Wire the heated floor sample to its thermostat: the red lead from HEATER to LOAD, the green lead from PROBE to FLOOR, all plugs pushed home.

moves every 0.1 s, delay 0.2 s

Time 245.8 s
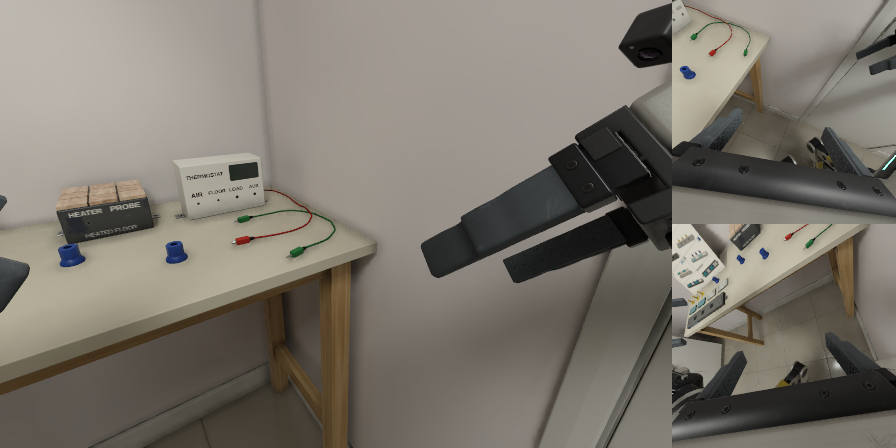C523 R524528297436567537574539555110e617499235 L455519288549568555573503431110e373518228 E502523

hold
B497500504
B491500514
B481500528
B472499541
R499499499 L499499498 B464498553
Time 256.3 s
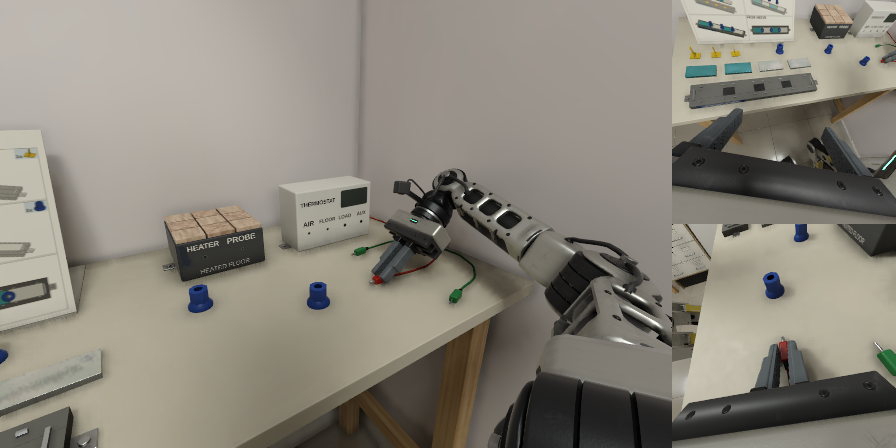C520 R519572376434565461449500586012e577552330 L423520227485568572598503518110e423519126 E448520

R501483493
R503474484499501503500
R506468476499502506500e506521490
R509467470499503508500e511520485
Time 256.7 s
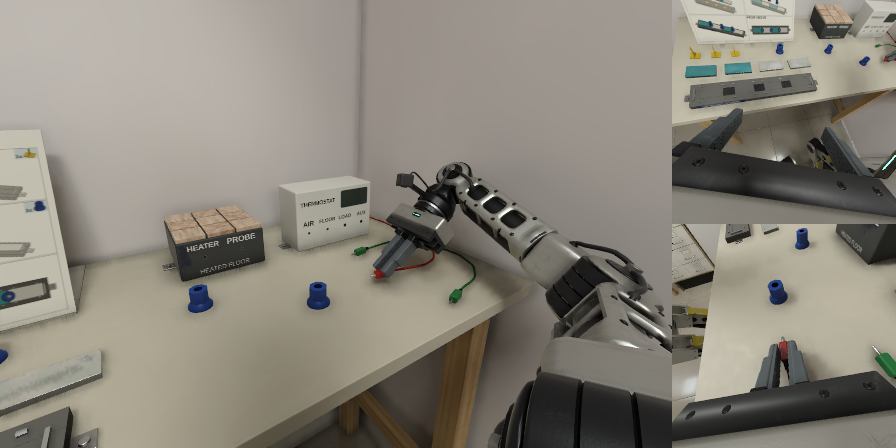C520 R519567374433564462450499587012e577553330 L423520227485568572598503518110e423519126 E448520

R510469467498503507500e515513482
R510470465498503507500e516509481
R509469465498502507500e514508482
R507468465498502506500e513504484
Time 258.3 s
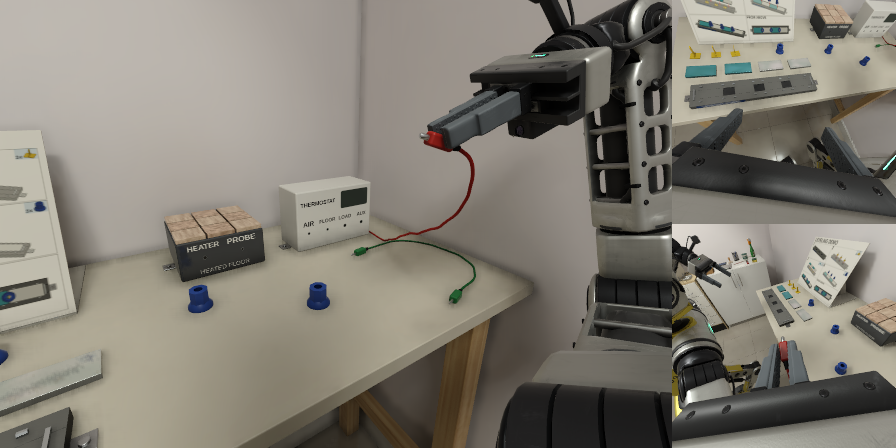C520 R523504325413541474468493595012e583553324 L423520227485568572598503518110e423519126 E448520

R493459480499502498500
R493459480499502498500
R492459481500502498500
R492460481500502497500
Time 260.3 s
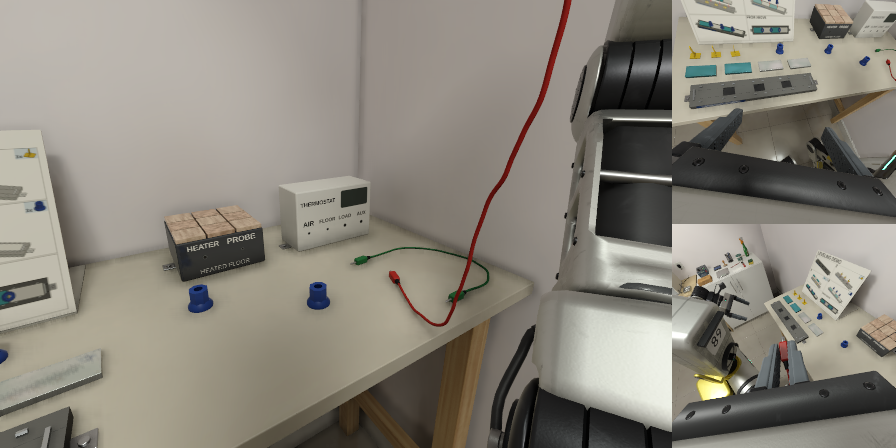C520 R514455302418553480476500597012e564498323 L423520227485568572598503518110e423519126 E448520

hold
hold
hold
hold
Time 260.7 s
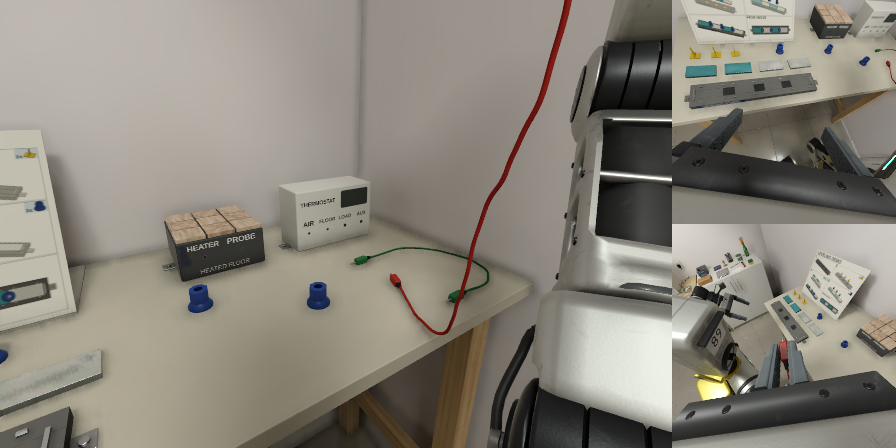C520 R514455302418553480476500597012e564498323 L423520227485568572598503518110e423519126 E448520

hold
hold
hold
hold
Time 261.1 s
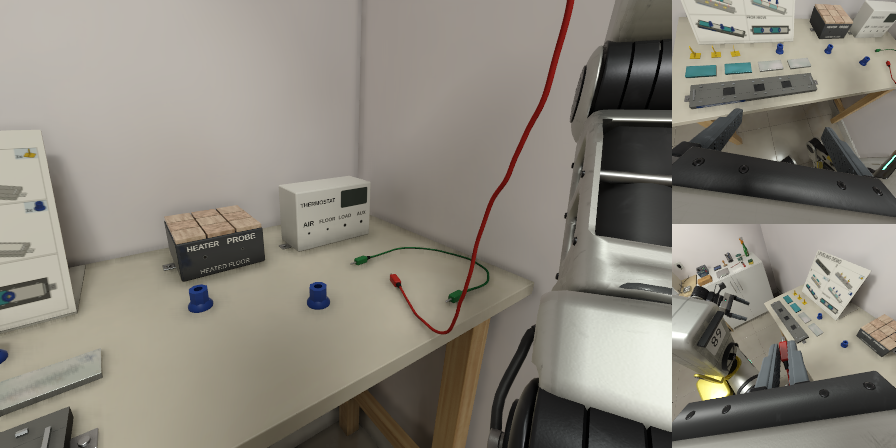C520 R514455302418553480476500597012e564498323 L423520227485568572598503518110e423519126 E448520

R494508505499503499500
R487519512499506499500
R480529520499509498500
R476536524498512498500
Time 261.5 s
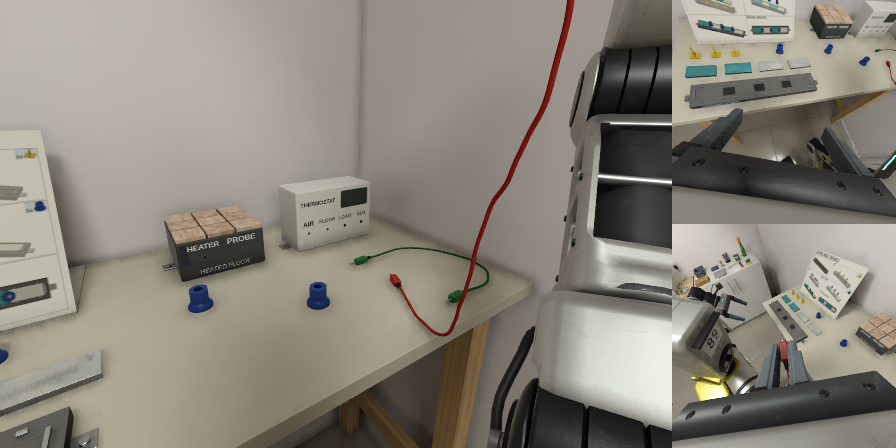C520 R512458304418554482479501598012e564499324 L423520227485568572598503518110e423519126 E448520

R474539525498513497500
R474539525498513497500
R474539525499513497500
R474540525499513497500e502522509
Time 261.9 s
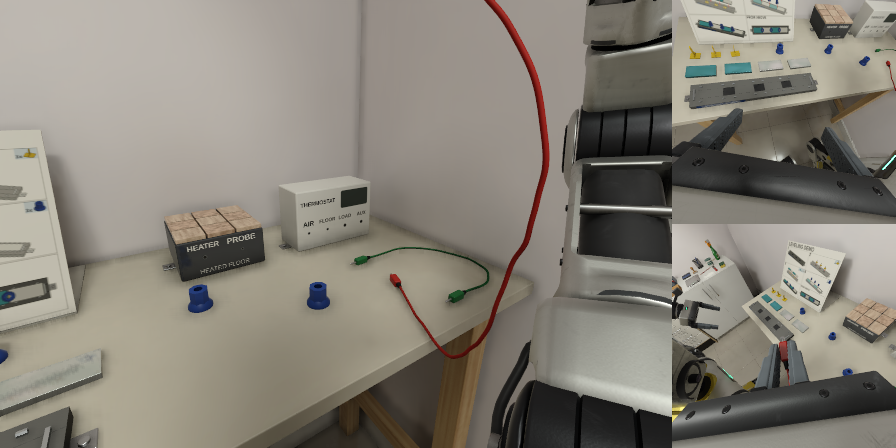C520 R502474314417556495497504600012e568509328 L423520227485568572598503518110e423519126 E448520

R475539526499513497500
R475539526499513497500
R475539526499513498500
R475539526499513498500
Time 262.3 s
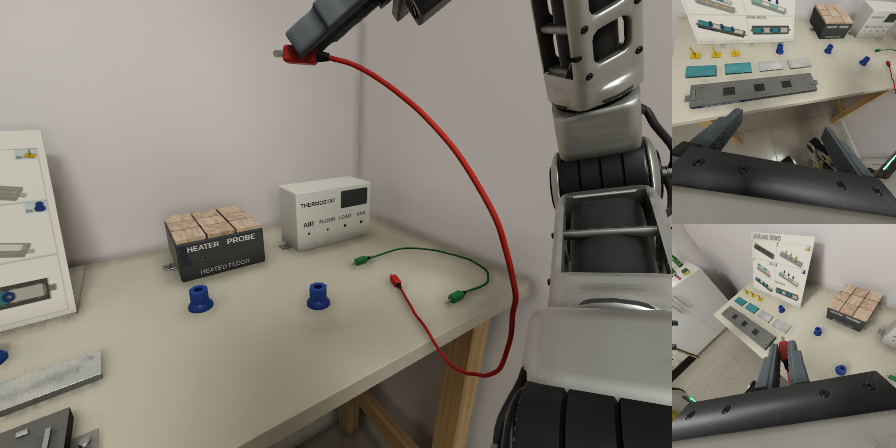C520 R490491325421560510516505599012e569519332 L423520227485568572598503518110e423519126 E448520

R476539526499512497500
R476538526499512497500
R476539527500513498500
R477539527500513498500
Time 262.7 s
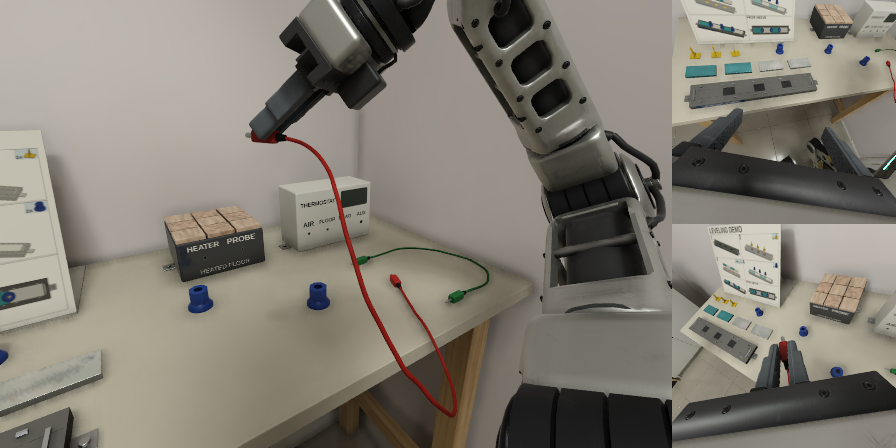C520 R479508336426563524535506594012e570524333 L423520227485568572598503518110e423519126 E448520

R477539526500513498500
R476539526500513498500e488501507
R476539526501513499500
R476539526501513499500
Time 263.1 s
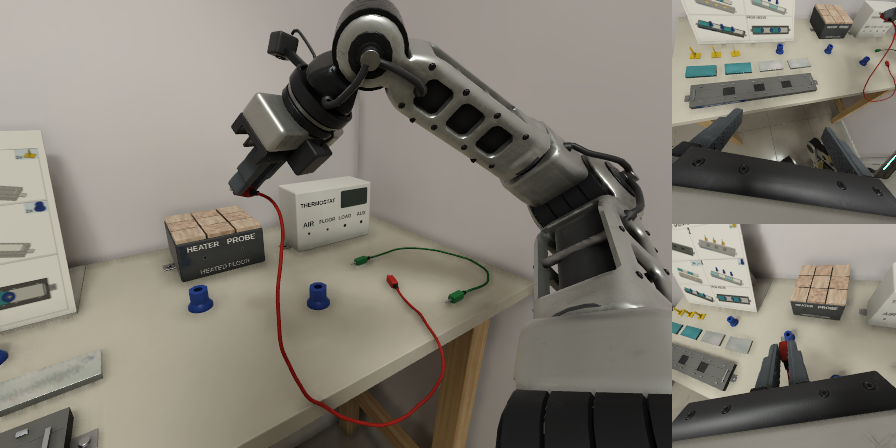C520 R469526348434566537553505585012e568525335 L423520227485568572598503518110e423519126 E448520

R476538525501513499500
R476539525502513499500
R476539525502513500500
R477538526502513500500e469484505
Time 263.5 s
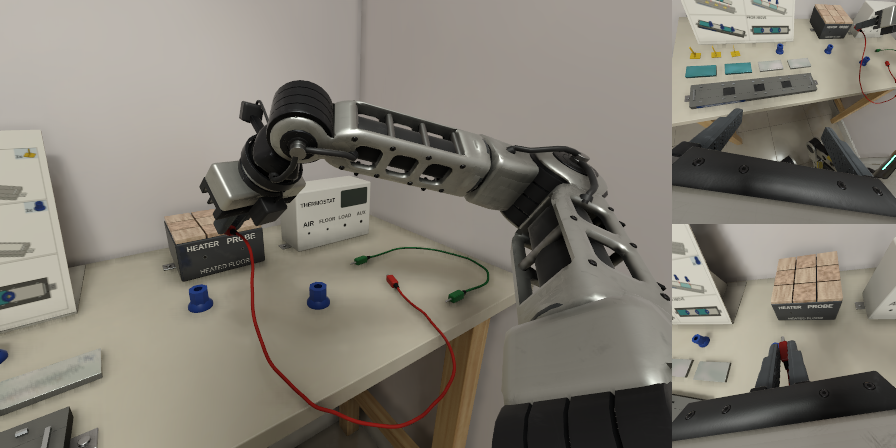C520 R458543359444567549568502573012e560523338 L423520227485568572598503518110e423519126 E448520

R478535525502513500500e466481503
R479529523502511501500e466484502
R484521518501507501500e474490501
R490511513e484492499
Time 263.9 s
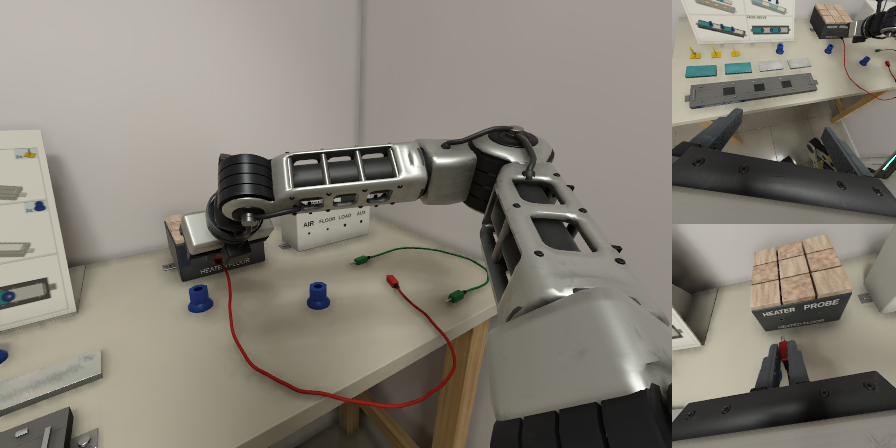C520 R449559369455565561580500559012e547518341 L423520227485568572598503518110e423519126 E448520

R496504507
R499500503500501500500
hold
hold
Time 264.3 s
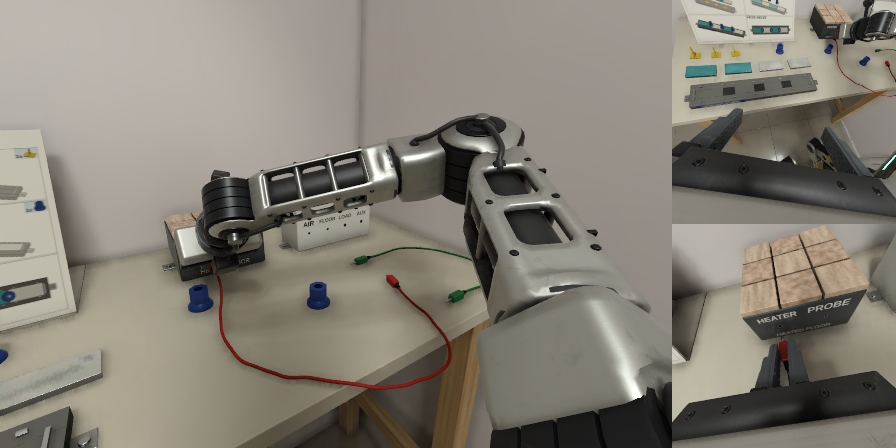C520 R445564374457565563583501556012e540514341 L423520227485568572598503518110e423519126 E448520

hold
R498500502
R496500504501500500500
R496500504
R497500504
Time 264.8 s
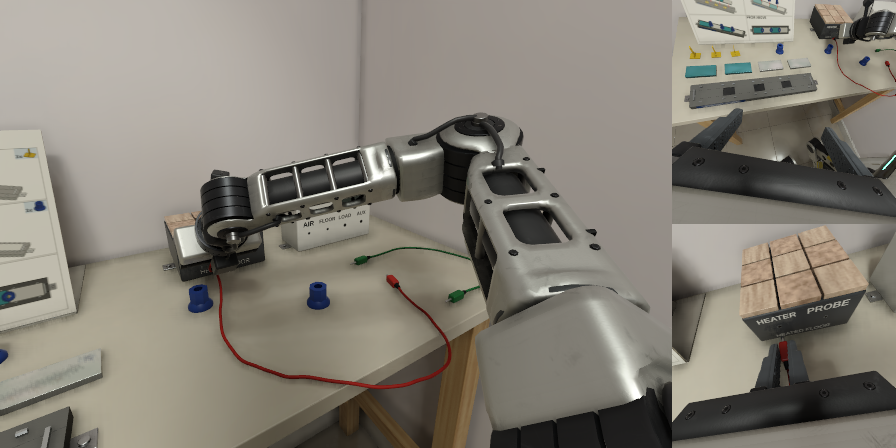C520 R445564375457565563583500556012e539514341 L423520227485568572598503518110e423519126 E448520

R497500504500501500500
R496500505
R496499505
R497500504
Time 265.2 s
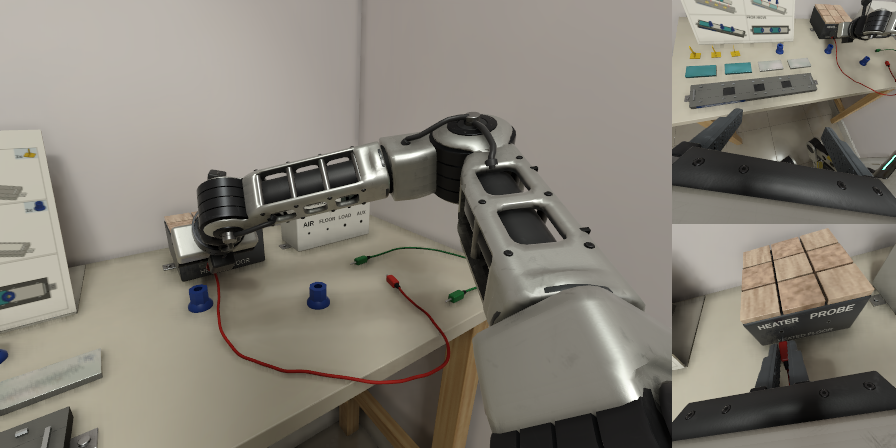C520 R443564376458564564583500555012e537514341 L423520227485568572598503518110e423519126 E448520

R497500505
R496499505
R496500506
R495500507
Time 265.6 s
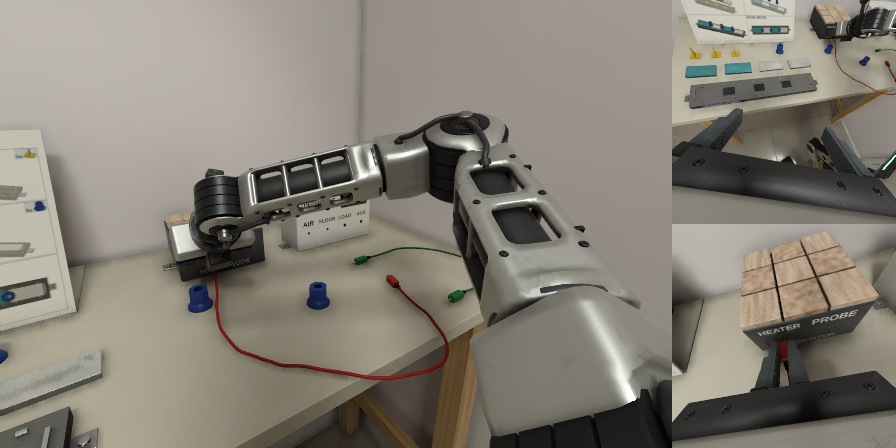C520 R442564378458564564584500555012e535514341 L423520227485568572598503518110e423519126 E448520

R495500508
R494500509e494495498
R494500508e494493497
Re496495498
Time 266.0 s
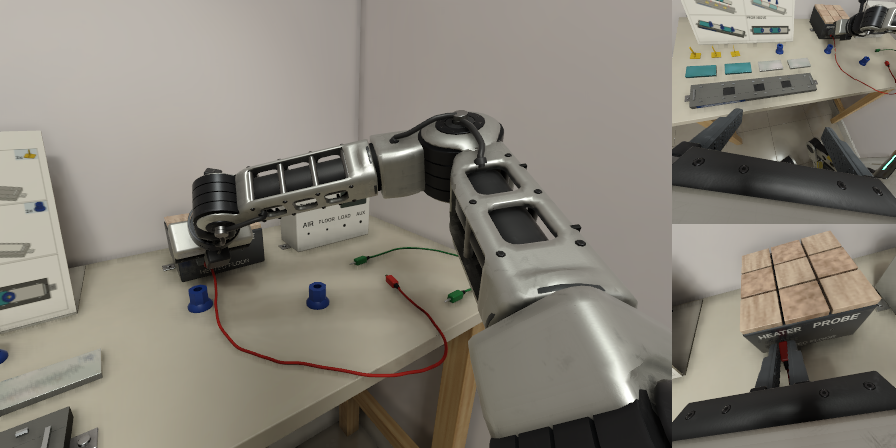C520 R441564380459565564584500555012e534513341 L423520227485568572598503518110e423519126 E448520

R497500504
R498500502
R499500501
R500500499
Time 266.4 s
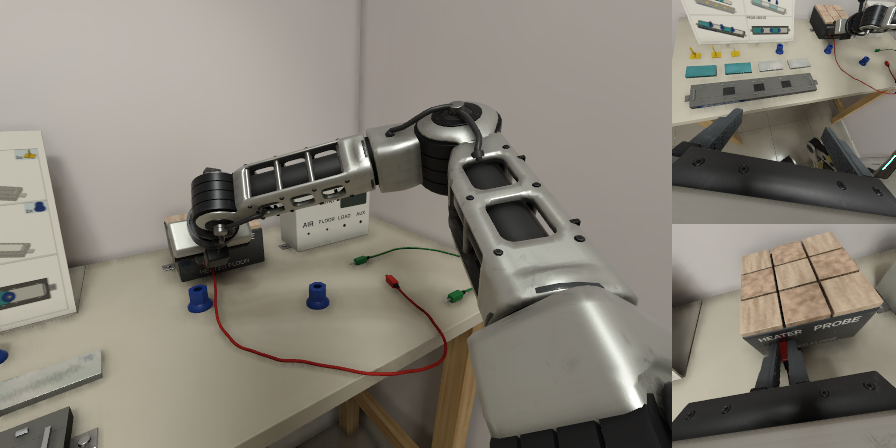C520 R440564380459565563584500555012e533511340 L423520227485568572598503518110e423519126 E448520

hold
hold
R500500499500500500524
hold
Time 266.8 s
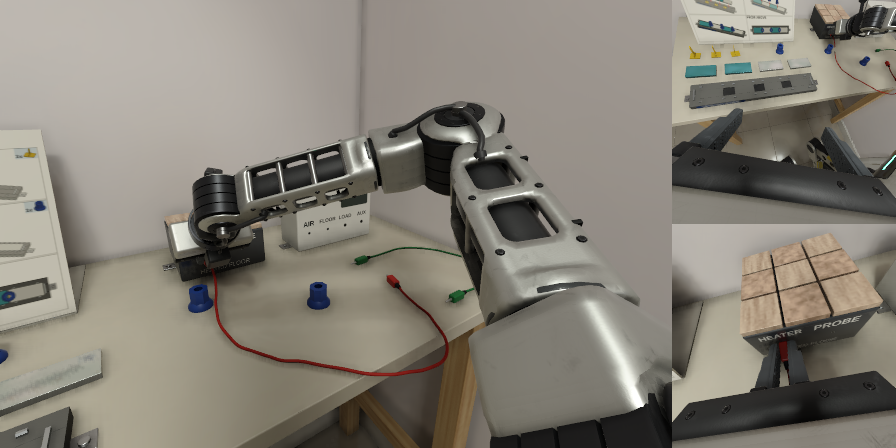C520 R441564380458564564584500555012e534511340 L423520227485568572598503518110e423519126 E448520

hold
hold
hold
R504494496
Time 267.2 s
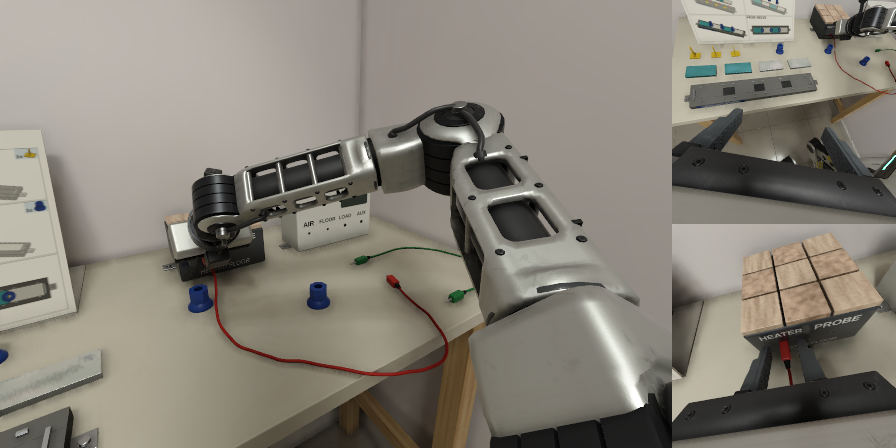C520 R441564379458564564584500555036e534511340 L423520227485568572598503518110e423519126 E448520

R511486490
R525483488499502500500
R540485489497504499500
R550491494495505498500
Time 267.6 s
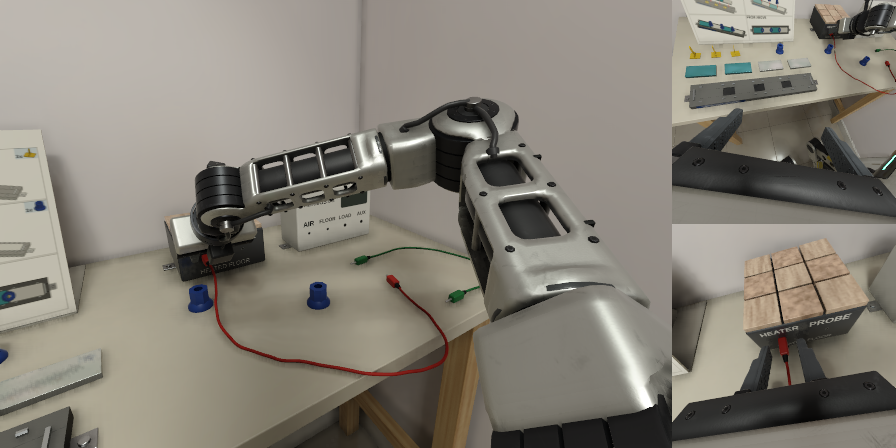C520 R444560377458564564584500554036e536510339 L423520227485568572598503518110e423519126 E448520

R554498499495506498500
R555502502495507499500
R556501502495508500500
R556500500496508499500
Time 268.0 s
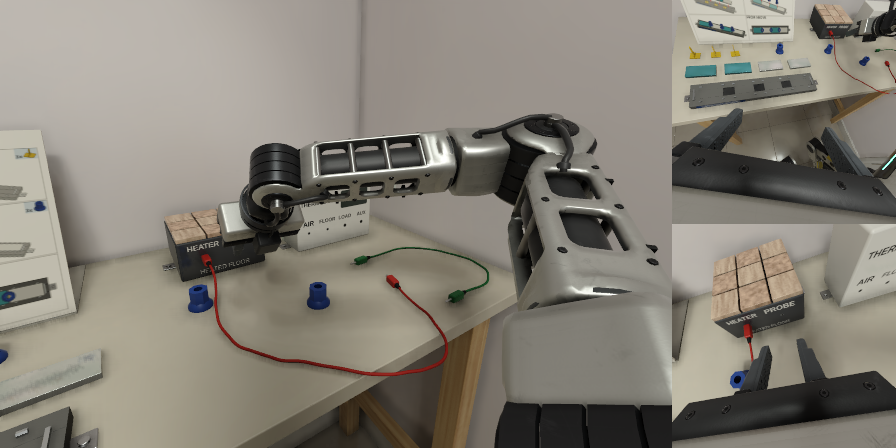C520 R466557375464569563588502548036e555514337 L423520227485568572598503517110e423519126 E448520

R556500499498508499500
R555501499500509499500
R555502497501509499500e519563485
R556503495502509499500e514561480
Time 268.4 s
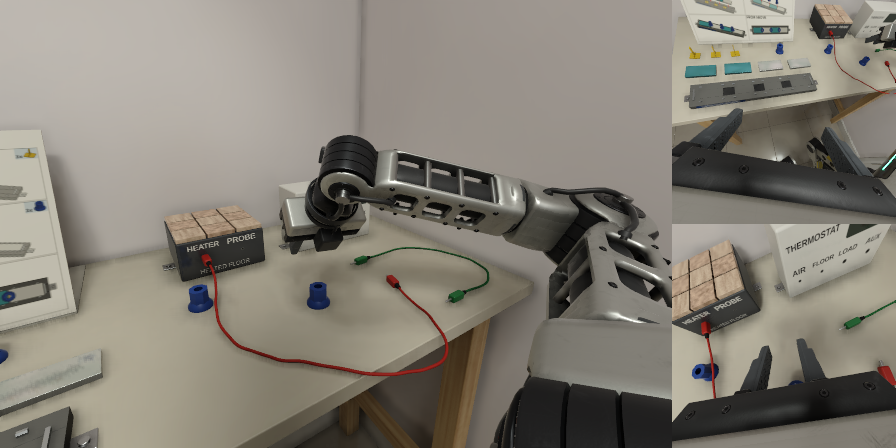C520 R490556374471572564593504537036e573534334 L423520227485568572598503517110e423519126 E448520

R557504494504509499500e512559474
R553505492507508500500e511554468
R548506491508507499500e509548466
R538505492507506499500
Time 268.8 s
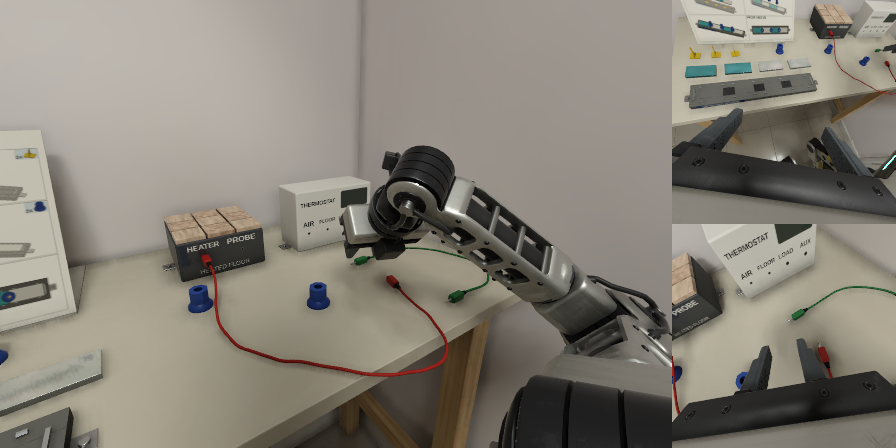C520 R513558372479568570597503526036e580562325 L423520227485568572598503517110e423519126 E448520

R525504495506504499500
R513503498503503499500
R505501499
hold
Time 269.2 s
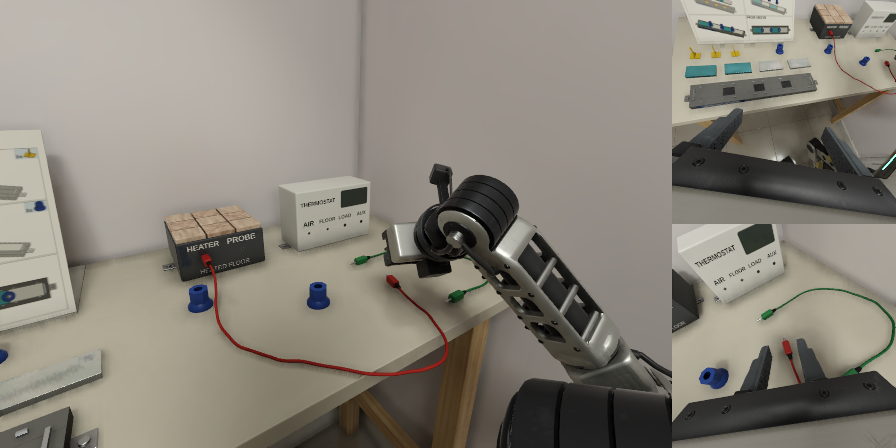C520 R526559369484561577598500520036e582578312 L423520227485568572598503517110e423519126 E448520

hold
R497508508501495500500
R494517516500491500500
R494523517500490500500
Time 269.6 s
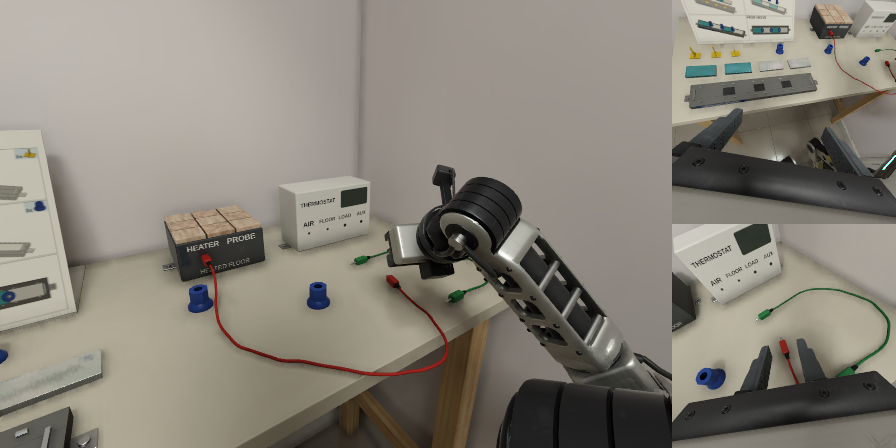C520 R527560369485561578598500519036e582579311 L423520227485568572598503518110e423519126 E448520

R494525514500491500500
R497521508500494500500
R499514503
R499507500
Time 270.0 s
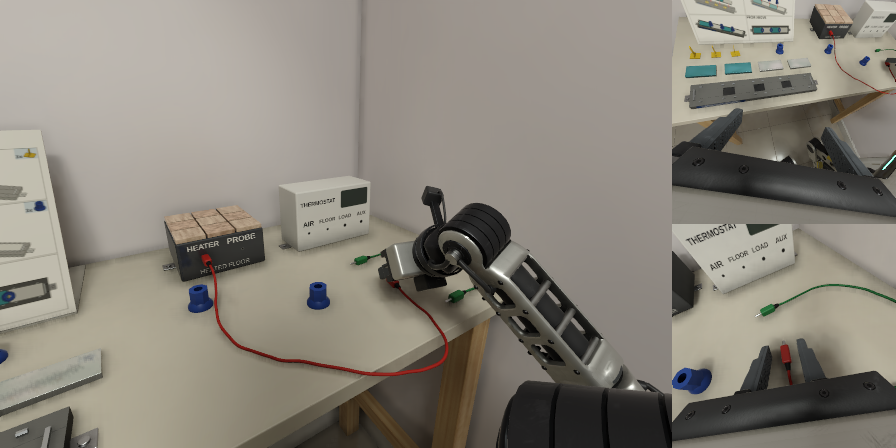C520 R525570376474561575595500533036e582584305 L423520227485568572598503518110e423519126 E448520

hold
R500500500
R501500500500500500464
hold
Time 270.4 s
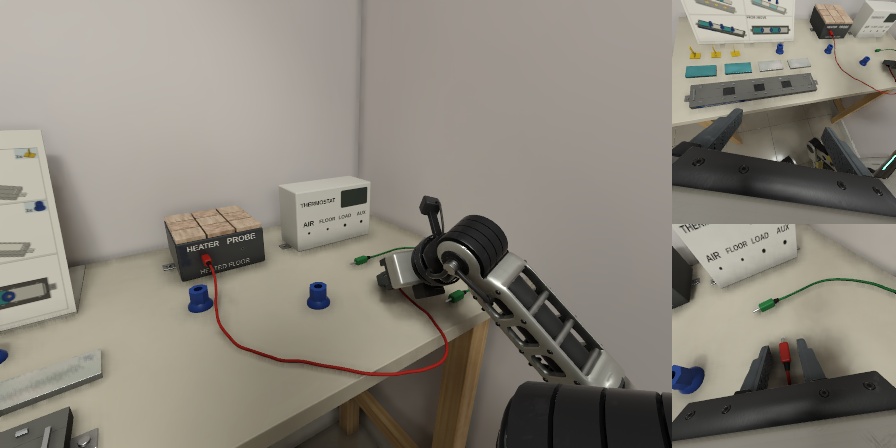C520 R524572376473561575594500534036e582586302 L423520227485568572598503518110e423519126 E448520

R500500500
hold
R499498501
R499489504
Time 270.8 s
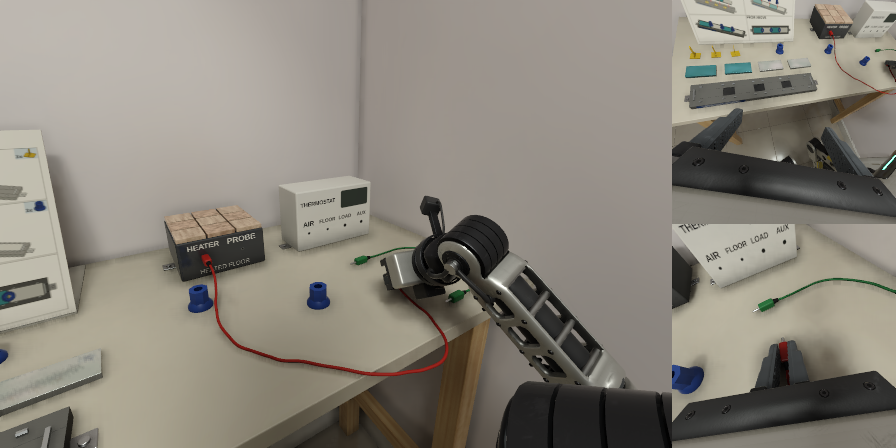C520 R525572376473561575594500534012e583586302 L423520227485568572598503518110e423519126 E448520

R497481509500499500500
R492481523500496500500
R487487538500493500500
R484493545500492500500e497475526
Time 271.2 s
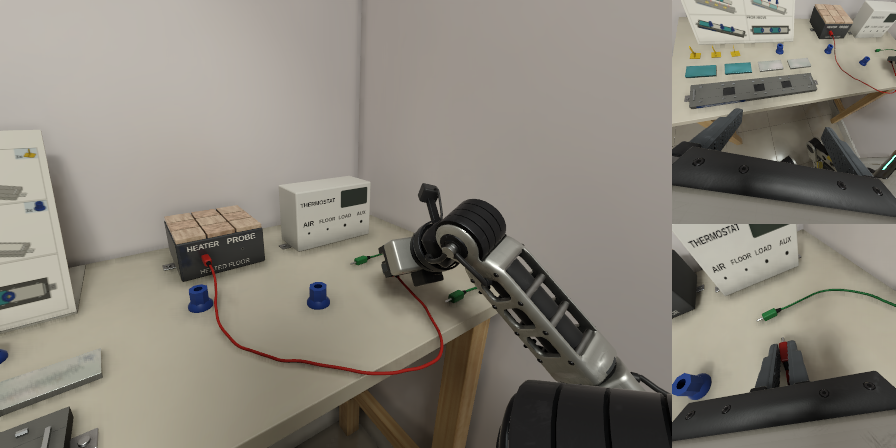C520 R524567379472561575594500535012e582584307 L423520227485568572598503518110e423519126 E448520

R483496547501492501500e497473524
R483497547501492501500
R483498547501492500500
R484498544501493500500
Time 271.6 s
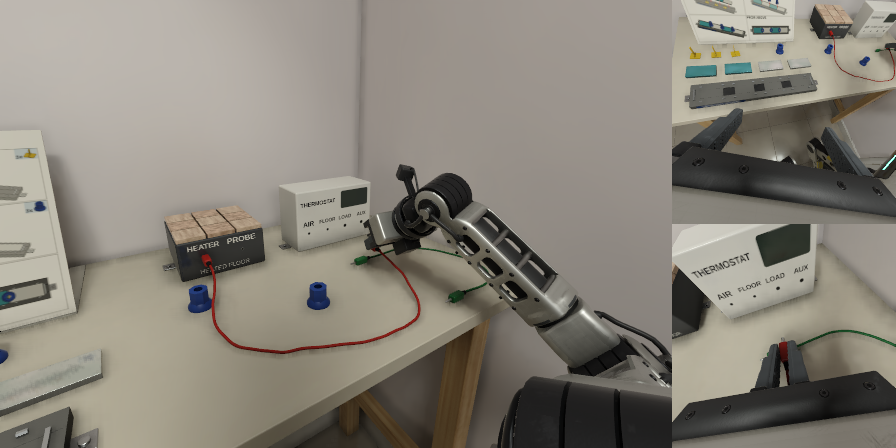C520 R517564399464561570589500546012e581573318 L423520227485568572598503518110e423519126 E448520

R486499539501494501500
R489500528501496501500
R492501518
R496501508500499500500
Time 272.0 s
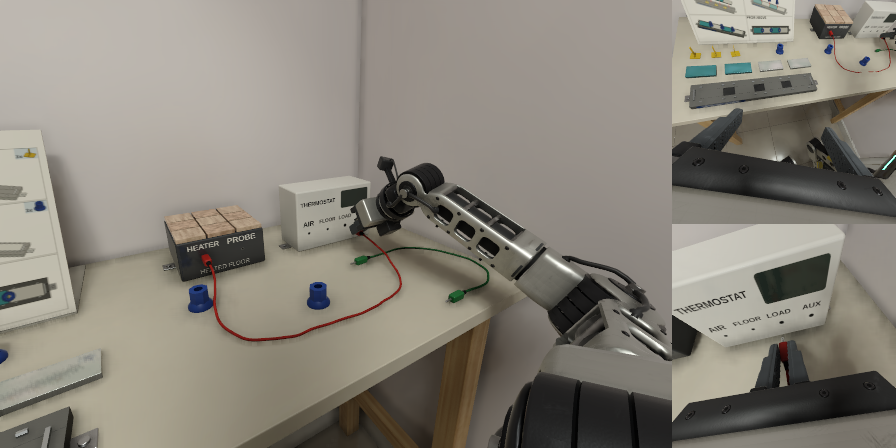C520 R510563417457561567584500554012e578558328 L423520227485568572598503518110e423519126 E448520

hold
hold
R499500500
R498501502
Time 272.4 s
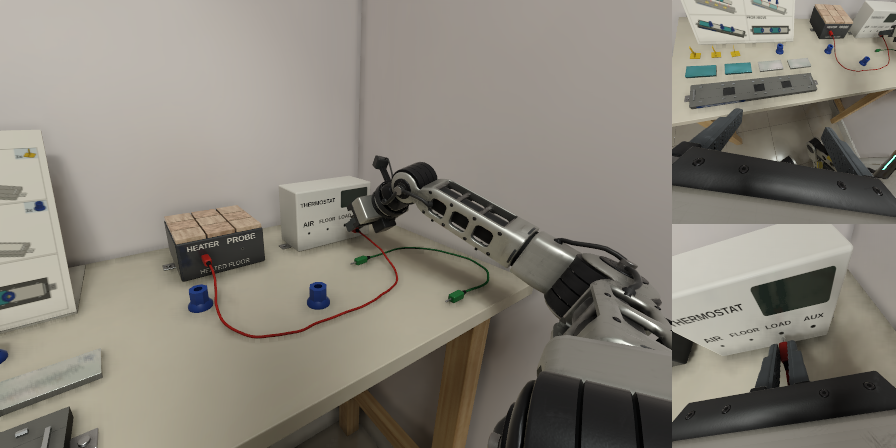C520 R509564420456561566583500555012e576553330 L423520227485568572598503518110e423519126 E448520

R497501503
R497500504
R497500505
R497500505
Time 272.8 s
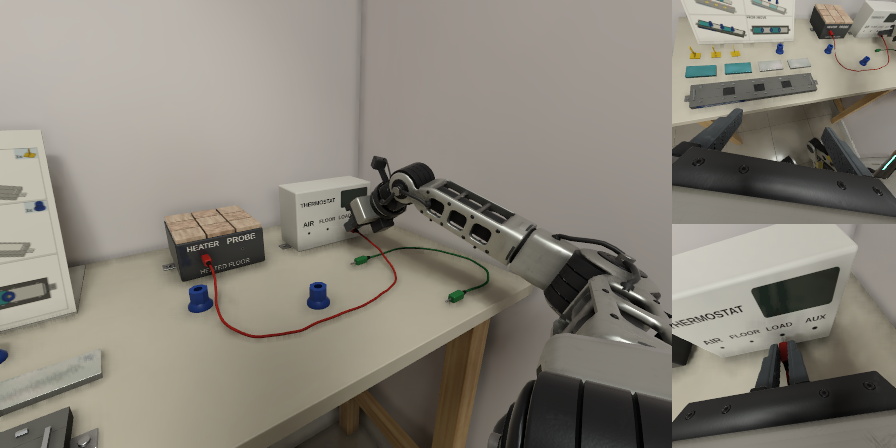C520 R508564420456561566583500555012e576551331 L423520227485568572598503518110e423519126 E448520

R497500504
R496500505
R495500506
R495500507
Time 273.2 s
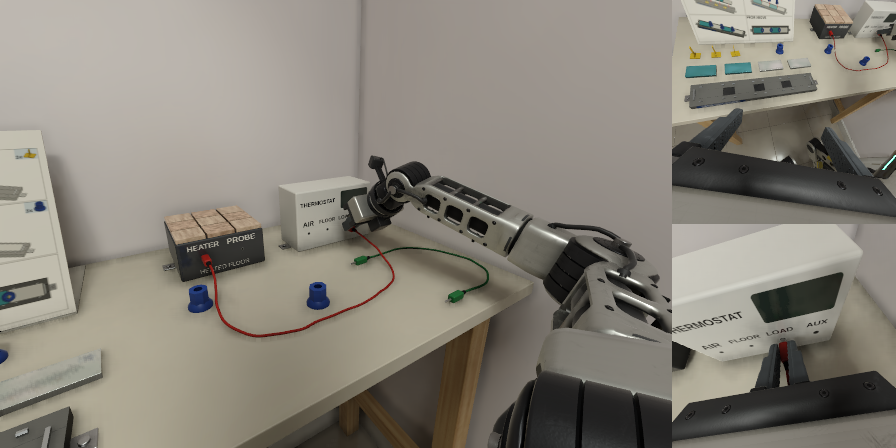C520 R507564422456561566583500555012e576547332 L423520227485568572598503518110e423519126 E448520

R495500508
R496500507
hold
R498500504
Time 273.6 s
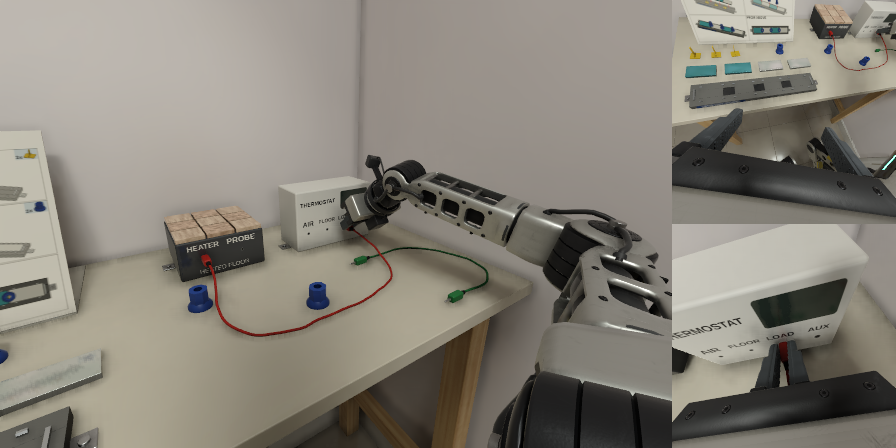C520 R506564424457562566583500555012e575542333 L423520227485568572598503518110e423519126 E448520

R499500502
R500500500
R500500499
R500500498
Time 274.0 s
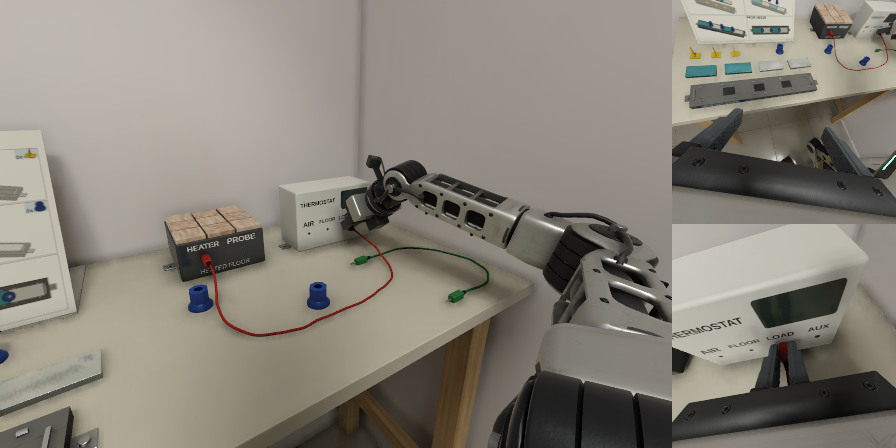C520 R506564423456561566583500555012e575543332 L423520227485568572598503518110e423519126 E448520

hold
hold
R500499500500500500500
hold
